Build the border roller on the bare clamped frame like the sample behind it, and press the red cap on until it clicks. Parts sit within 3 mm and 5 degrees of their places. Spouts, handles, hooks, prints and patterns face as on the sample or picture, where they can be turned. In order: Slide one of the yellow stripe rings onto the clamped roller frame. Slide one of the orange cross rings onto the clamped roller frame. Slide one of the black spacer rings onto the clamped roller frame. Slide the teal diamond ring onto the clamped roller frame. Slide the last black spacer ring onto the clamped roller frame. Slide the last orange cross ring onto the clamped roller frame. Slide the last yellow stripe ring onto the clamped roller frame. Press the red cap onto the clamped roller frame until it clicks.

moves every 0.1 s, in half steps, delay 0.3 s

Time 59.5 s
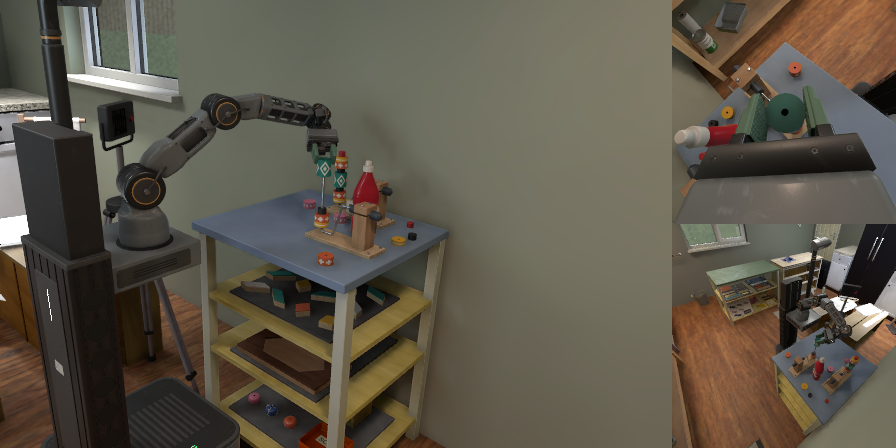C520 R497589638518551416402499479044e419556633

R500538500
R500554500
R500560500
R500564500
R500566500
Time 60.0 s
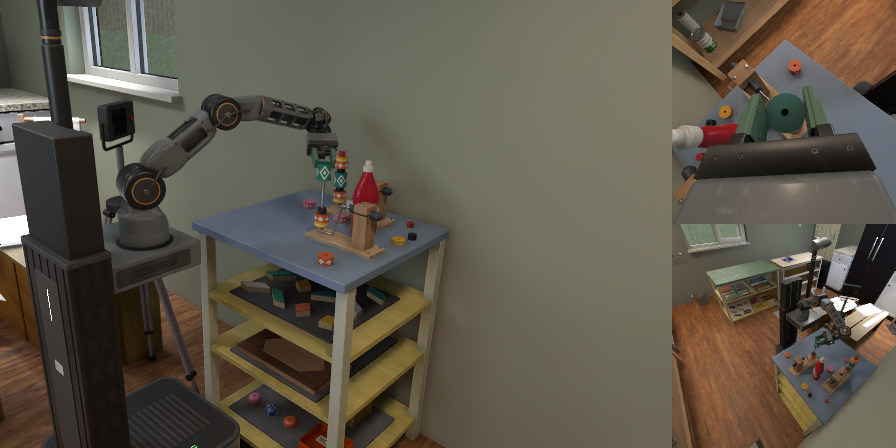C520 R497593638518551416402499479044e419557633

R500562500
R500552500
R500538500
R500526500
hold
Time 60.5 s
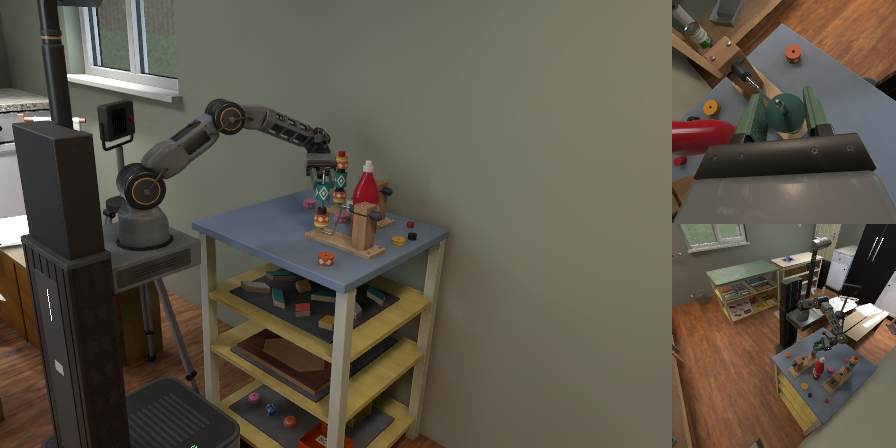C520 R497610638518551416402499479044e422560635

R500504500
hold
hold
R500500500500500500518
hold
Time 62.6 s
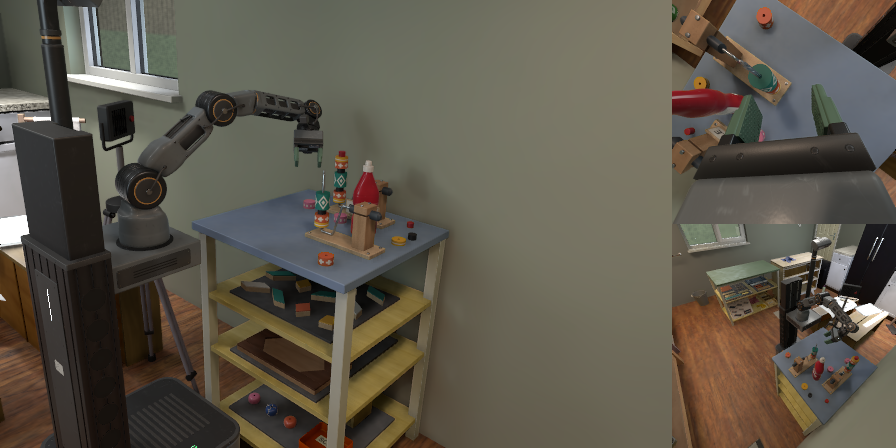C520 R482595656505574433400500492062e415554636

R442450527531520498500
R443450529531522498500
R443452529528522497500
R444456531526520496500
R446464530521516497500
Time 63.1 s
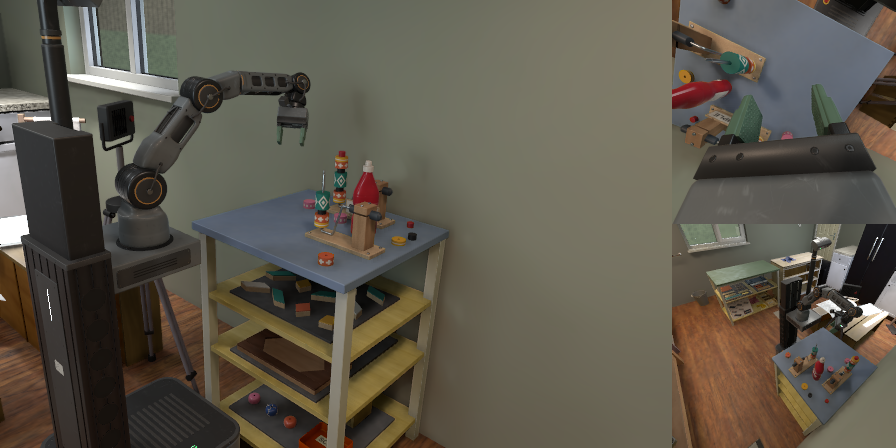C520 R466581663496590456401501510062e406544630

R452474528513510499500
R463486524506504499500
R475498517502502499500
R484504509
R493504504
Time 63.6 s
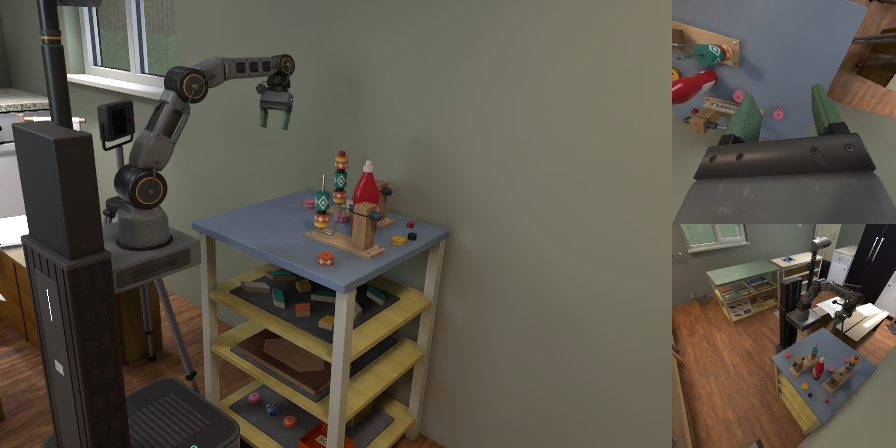C520 R452572671494596475403500524062e396538625

hold
hold
R500500500
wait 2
B498500497
B492500489
B483500477
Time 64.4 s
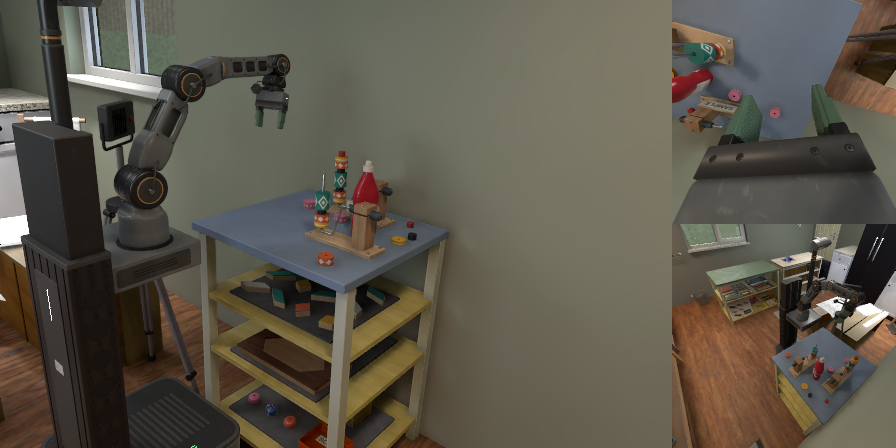C520 R449572673494597475403500525062e394537625

B474501464
R500498496 B466501453
B459502443
B452503436
B447504429
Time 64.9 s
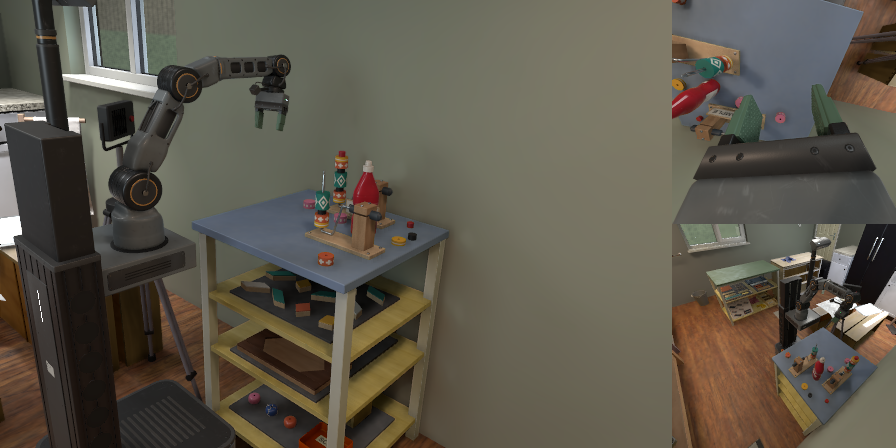C520 R450572663492597475405500530062e392537618

R499500498 B444504426
R499500498 B442504423
B440504421
B441505421
B443504424
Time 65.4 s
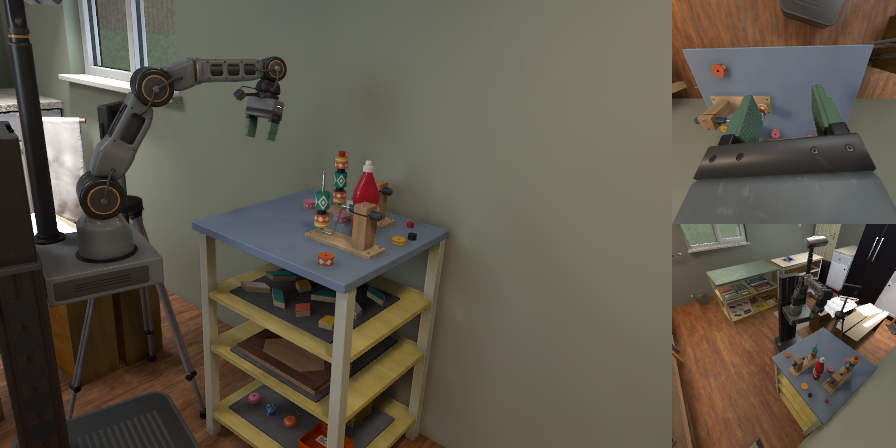C520 R447572620487597478415500552062e381537591

B447504430
B452503437
R501500502 B458503444
B464502455
B472502465
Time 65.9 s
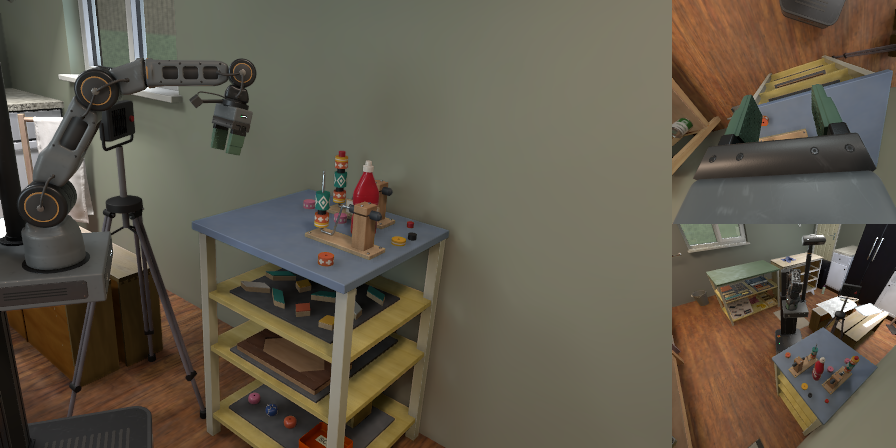C520 R431572573481597483433500574062e358537564

R501500502 B481501476
R502500503 B491501488
B499501494
B506501490
B512501479
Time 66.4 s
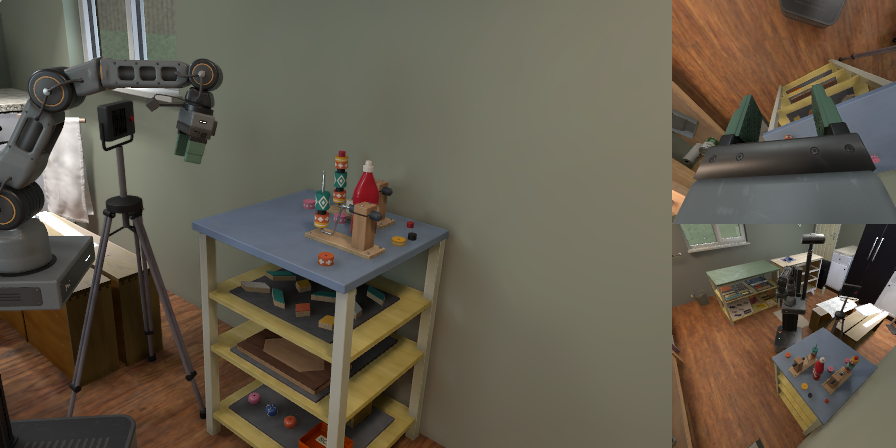C520 R415572549478597486446500584062e343537552

B517500466
R503502498 B522500455
B527499447
B532499440
R502500499 B536498431
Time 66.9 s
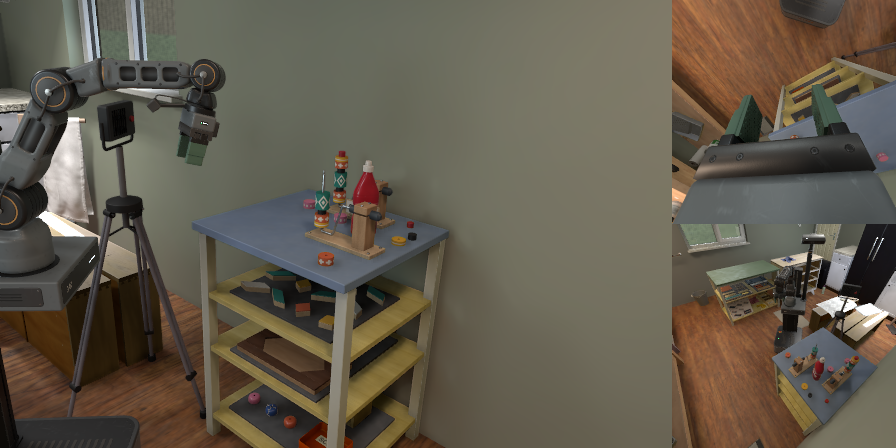C520 R419572545478597487450500586062e347537550

B539497425
B542497420
B544496418
R499500498 B547496415
B548495412
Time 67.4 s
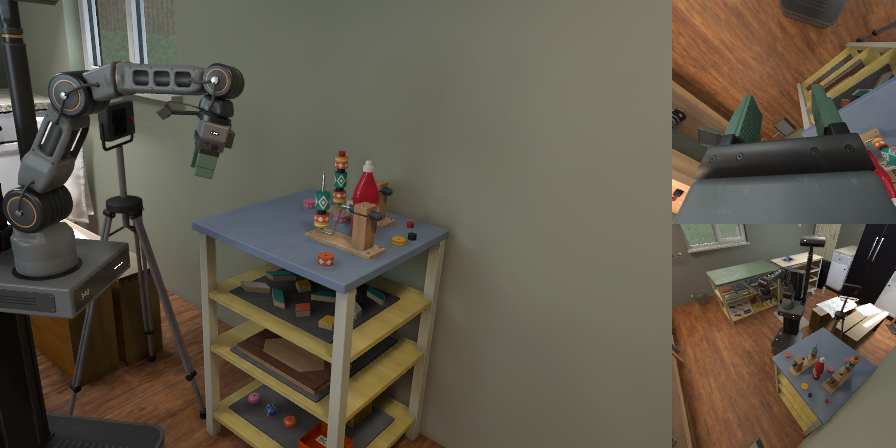C520 R432572518475597492469500595062e363537539

B548495414
B547495415
B547495419
B546496422
B543496428
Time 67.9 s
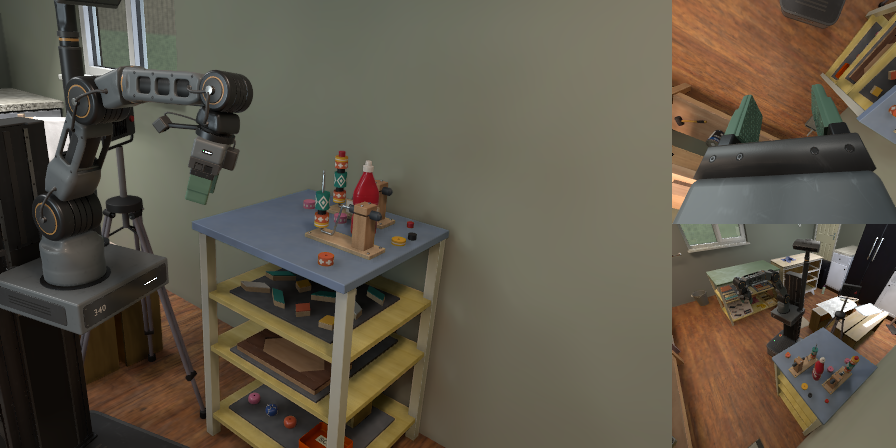C520 R441572477474597500499500600062e381537518

B540496433
B536497438
R500500500 B532497447
R501500502 B527498455
B523498463
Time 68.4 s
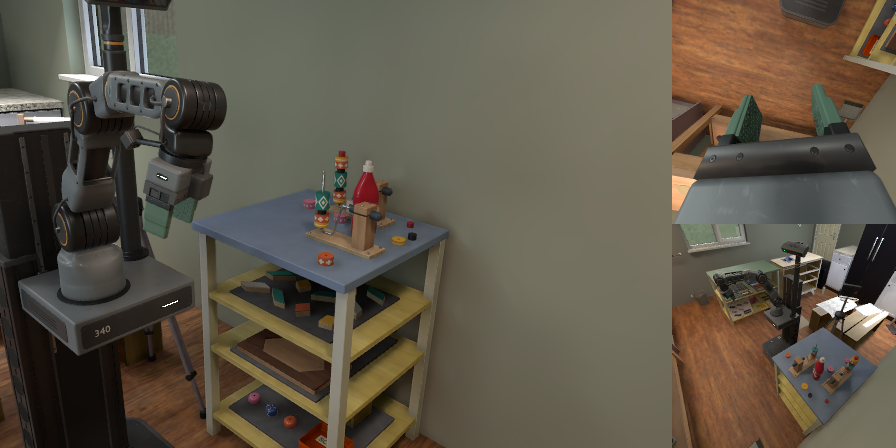C520 R438572437475597507528500596062e392537494

B518498472
R501500502 B512498480
B506499489
R500498504 B502499497
B502499504
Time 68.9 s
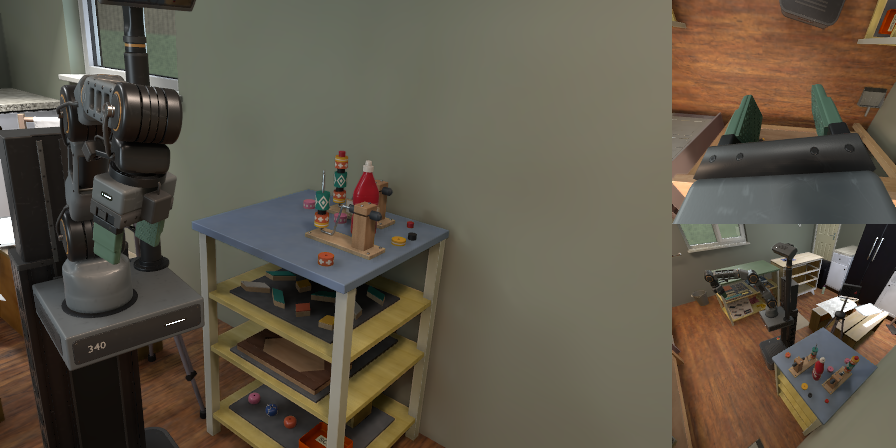C520 R432572415476597511543500590062e396537478

R500500500 B505499511
B509499520
B512499529
R503500501 B514499538
B517499545
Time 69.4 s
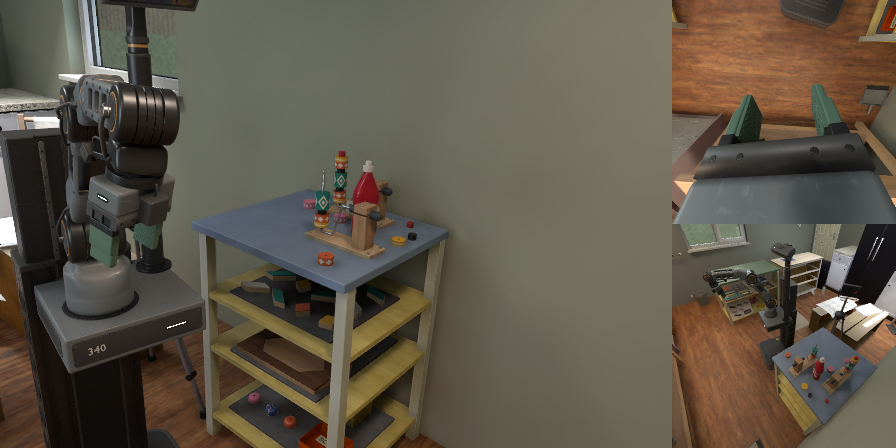C520 R433572413477597511543500590062e397537476

B519500553
B522500561
B524501568
R501500502 B527501574
B529502581
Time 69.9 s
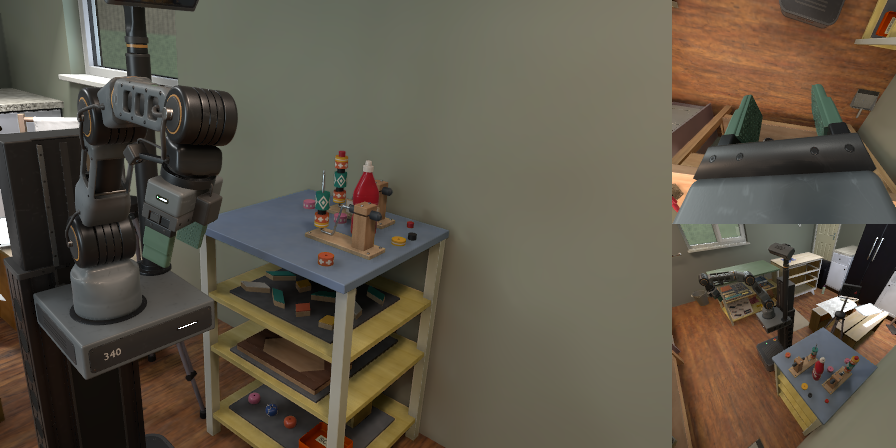C520 R451572416475597508532500595062e407537474

R501500502500498500500 B531502585
B532503589
B533503591
B535504593
B536504593
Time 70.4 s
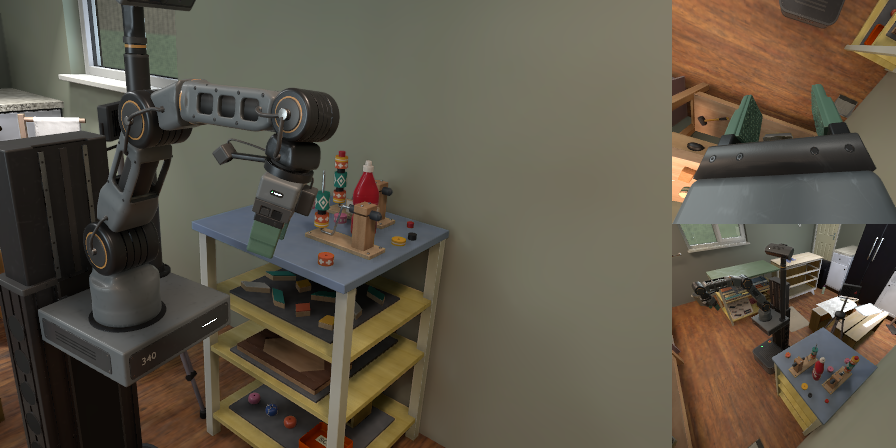C520 R483572429474597502508500600062e427537475

B536504594
B536504593
B537504592
B537504590
B536504589
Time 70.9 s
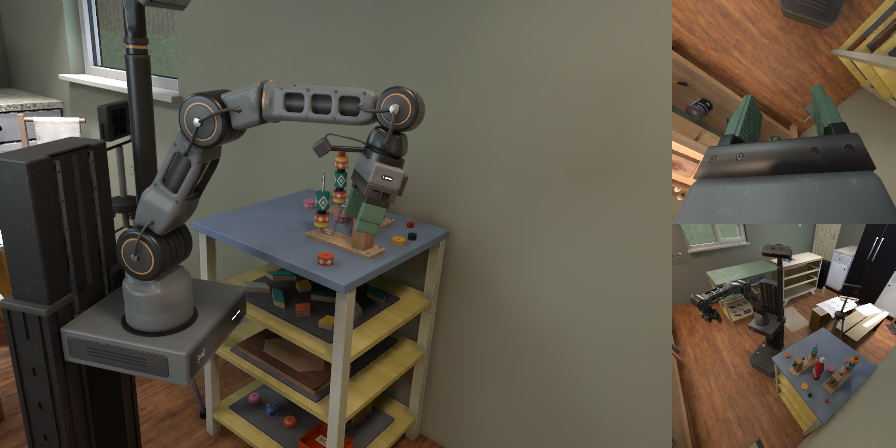C520 R518573457475597494477500597062e450537484

B535505587
B534504583
B533504577
B531504573
B530504570
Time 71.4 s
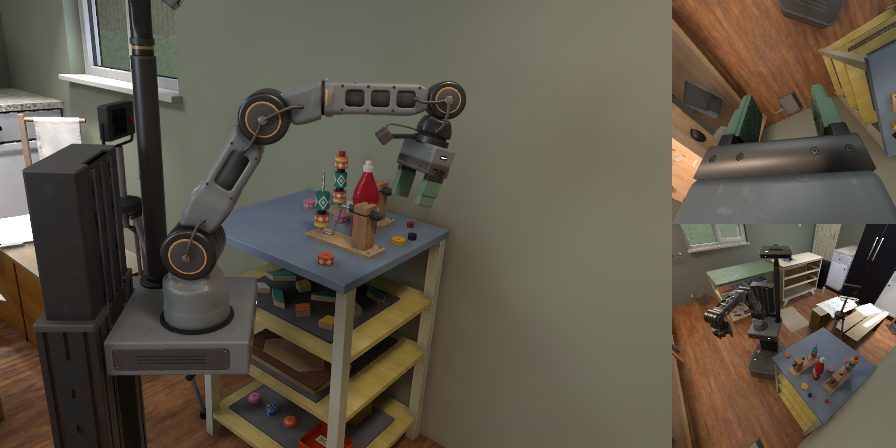C520 R544572496478597486447500584062e471537500

B528503564
B526503557
B523503553
B521503549
B518503543
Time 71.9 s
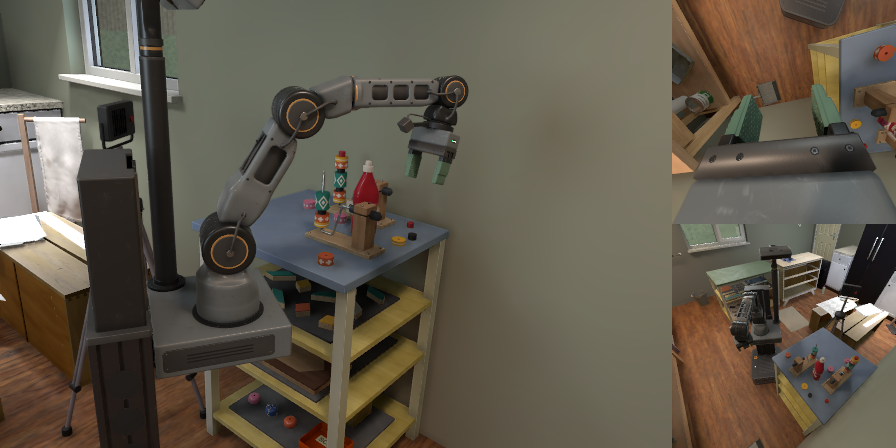C520 R555572535483597481425500567062e484537518

R502500499 B516502537
B513502530
R501498497 B510502523
R501498497500502500500 B507502517
B504502511
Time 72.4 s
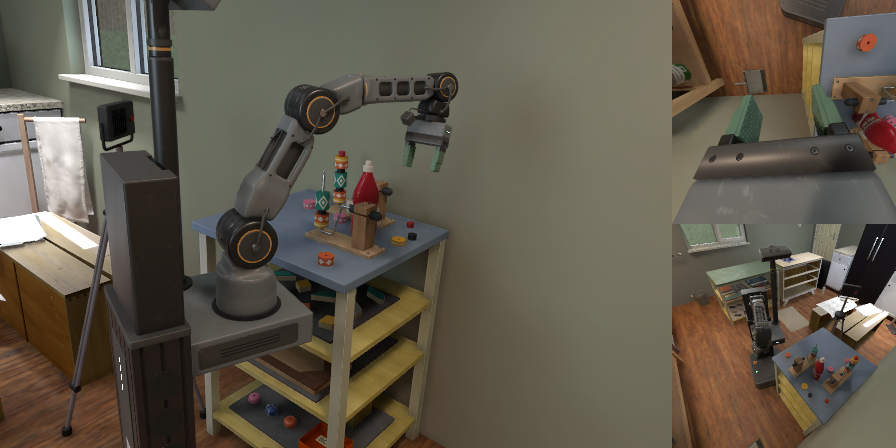C520 R557572560487597478415500552062e490537532

hold
R499500498 B501502504
R499500498 B501502505
B501502506
B502502506
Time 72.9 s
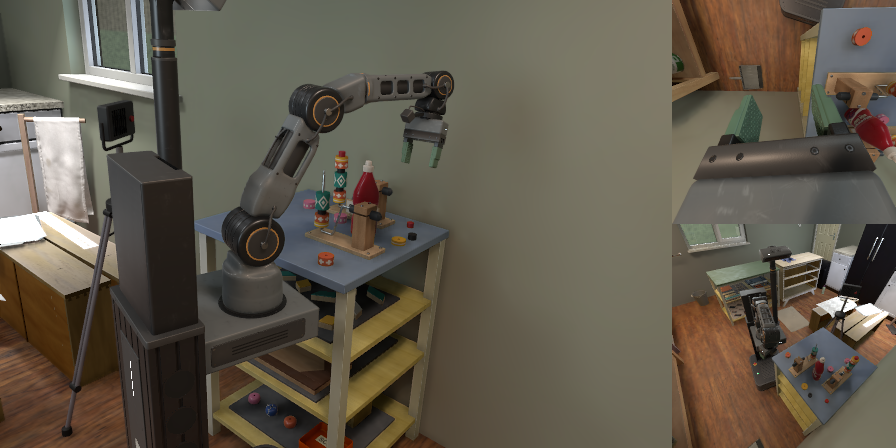C520 R557572568488597477412500548062e492537536

B503502509
B503502509
B503502509
B504502510
B505502512
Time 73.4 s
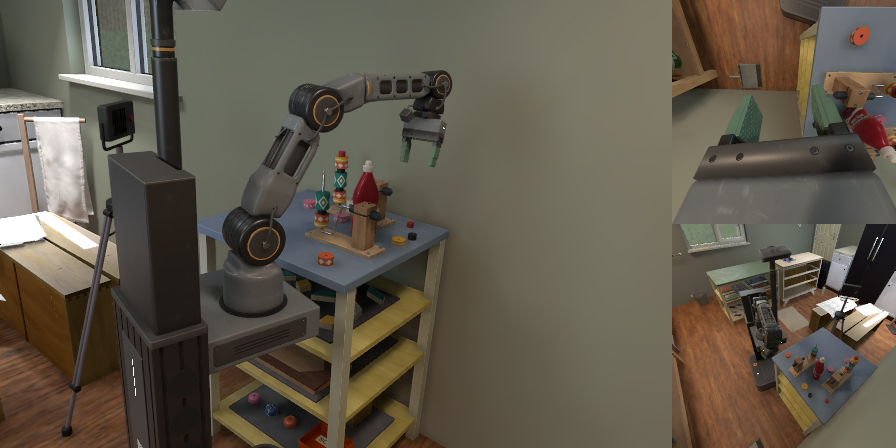C520 R556572571488597477411500546062e492537537

B505502512
B506502513
B506502514
B506502515
B506502515
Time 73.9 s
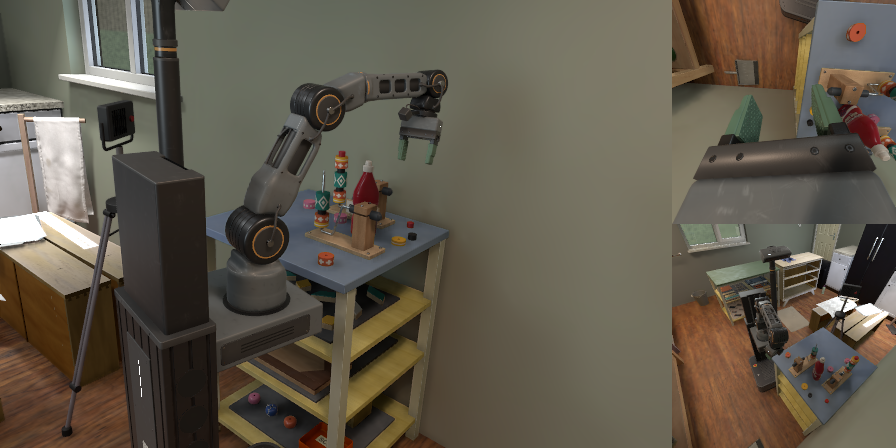C520 R555572577489597476410500543062e492537541

B507502517
B507502517
B507502517
B507502517
B507502518
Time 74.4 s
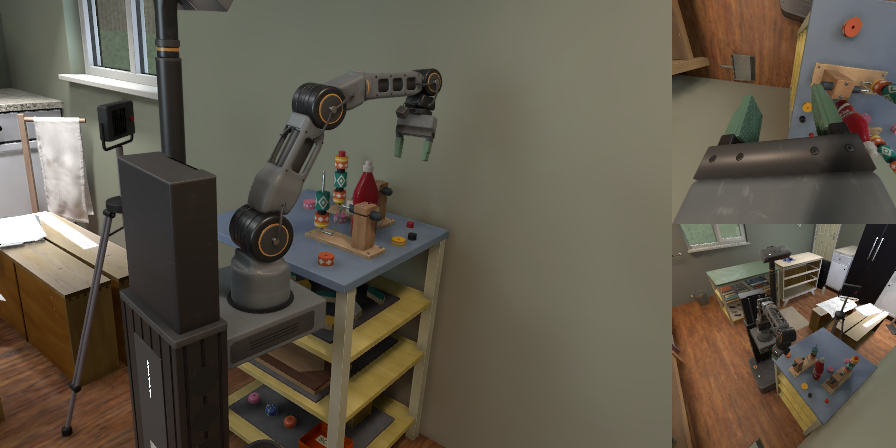C520 R554572585490597476407500537062e493537546

B507502517
B507502517
B507502517
B507502517
B506502516
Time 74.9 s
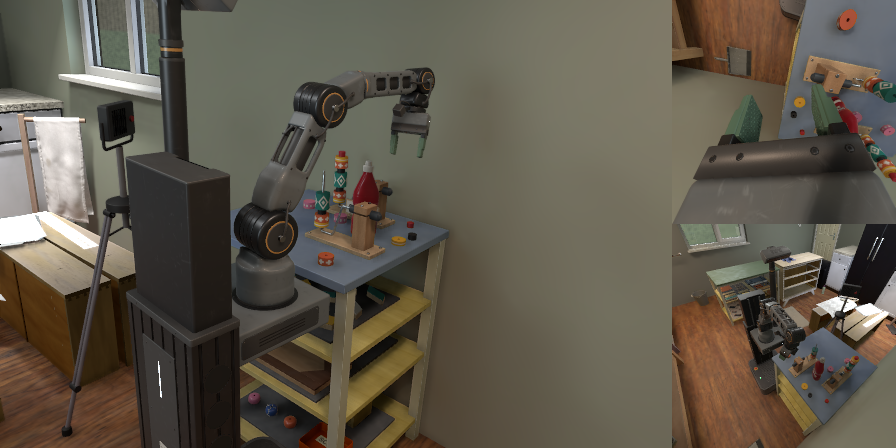C520 R552572595492597475405500531062e494537551

B506502515
B505502514
B505502514
B505502512
B504502512
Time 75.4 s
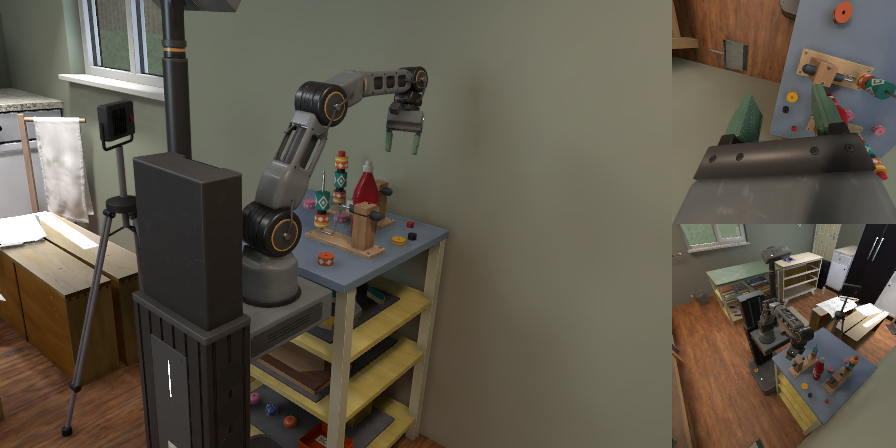C520 R549572603494597475403500525062e494537556

B503502509
B503502509
B503502508
B502502506
B501502504
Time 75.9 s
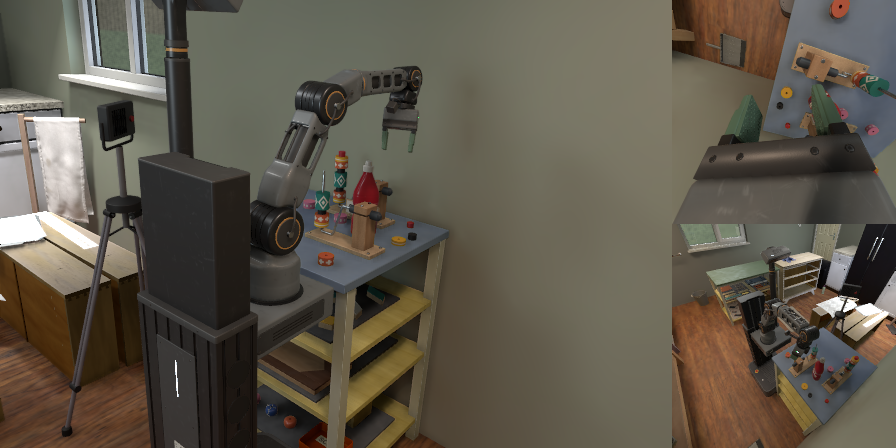C520 R547572609495597475402500521062e494537559

hold
hold
hold
hold
B500500500
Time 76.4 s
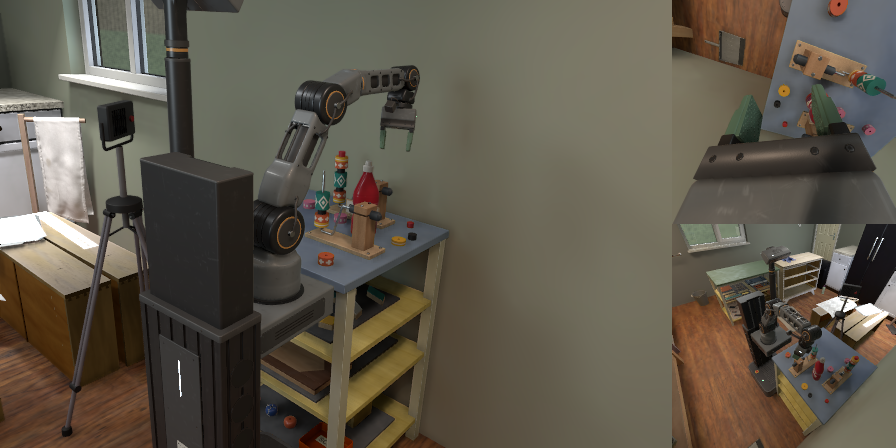C520 R546572611495597474402500520062e494537561

hold
hold
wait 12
R506522506500504500491
R514546512502508499500
R521570520506518499500
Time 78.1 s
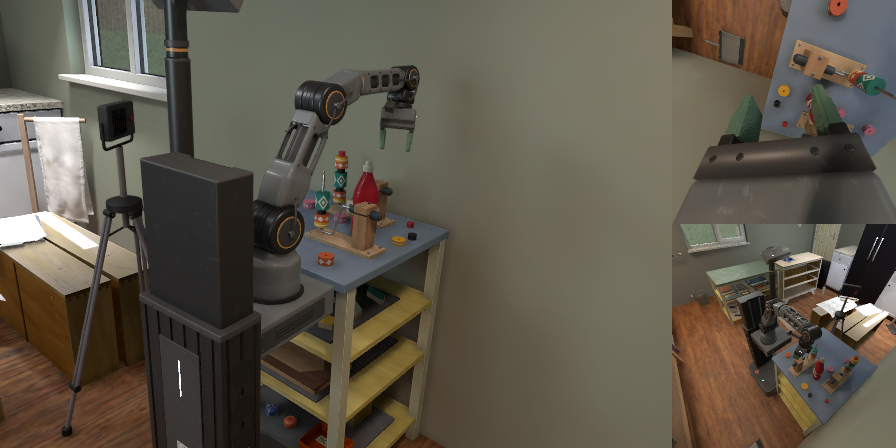C520 R546572611495597474402500519062e494537561

R522584526510528497500
R524592530510534497500
R526594533510536497500
R527594535510536494500
R525594539510534494500
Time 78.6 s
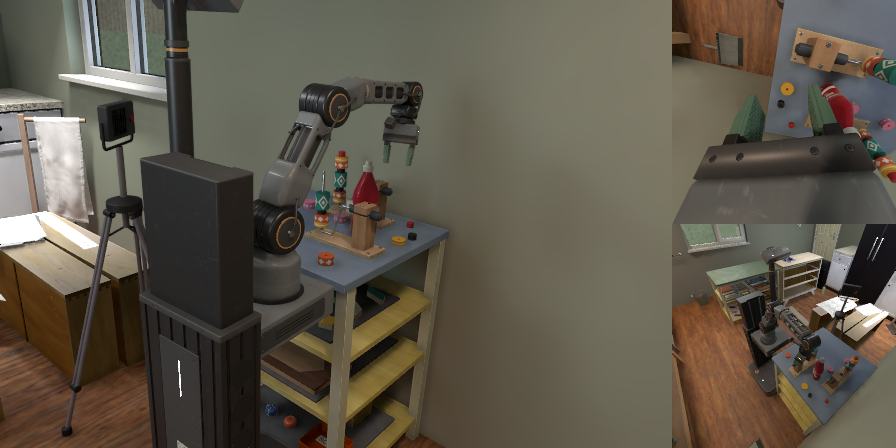C520 R550586615493597479405500532053e497539563

R524594541510534494500
R526594545509536492500
R529592546510536489500
R528592548510534489500
R529590553508534490500
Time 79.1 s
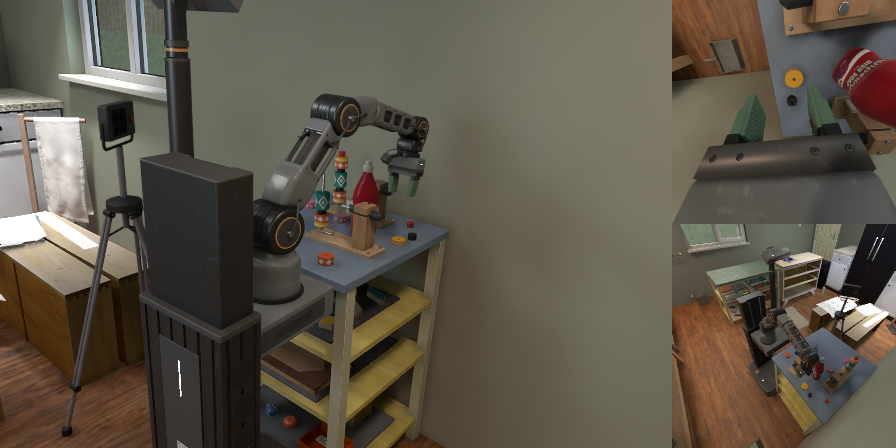C520 R557611625492599490420500560053e504546569

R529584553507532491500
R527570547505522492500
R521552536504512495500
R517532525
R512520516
